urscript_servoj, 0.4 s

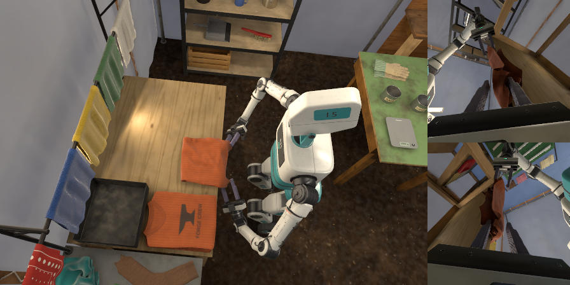R joints 39 54 -106 81 -141 -78 -126, 369 -143 779, 36 87 34, -73 4 68, 43. L joints 31 45 -98 77 -144 -74 -136, 366 82 754, 36 -86 37, 81 10 -57, 54. Torso joints 282. Base. Camera 495 628 2304, -2 -46 -89, -100 -6 6
servoj([0.6819, 0.9389, -1.8548, 1.4168, -2.4625, -1.3615, -2.1942]) # right
rq_move(170) # right
servoj([0.5487, 0.7778, -1.7096, 1.3418, -2.5114, -1.2848, -2.3799]) # left
rq_move(147) # left
set_torso([0.282])
set_base([0.000, 0.000, 0.0000])

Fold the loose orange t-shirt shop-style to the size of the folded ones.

servoj([0.7071, 0.9703, -1.8913, 1.4850, -2.4177, -1.3110, -2.2410]) # right
rq_move(229) # right
servoj([0.5229, 0.8380, -1.6870, 1.4731, -2.4434, -1.1570, -2.4559]) # left
rq_move(223) # left
